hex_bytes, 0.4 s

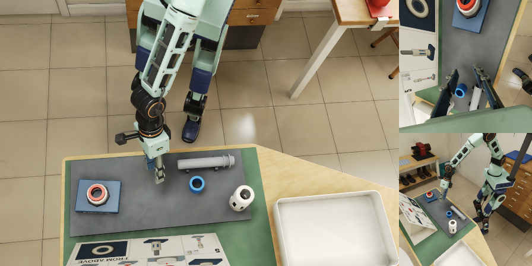R -21 1103 336, 7 94 -33, -48 32 82, 44. Camera 1216, 9 92 39, 99 -10 0

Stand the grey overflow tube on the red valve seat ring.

53C7C97F38944F29DDAEE
